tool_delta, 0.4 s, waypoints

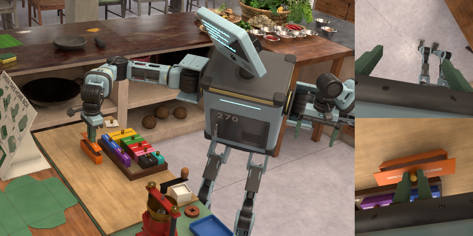R -262 979 1550, 0 100 2, -59 -2 81, 13. L 560 772 1336, -1 100 -1, -94 0 33, 110. Base. Camera 1875, 5 48 88, 100 -9 0

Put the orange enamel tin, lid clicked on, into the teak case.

R501500544501499498487 L500500500 B500500500
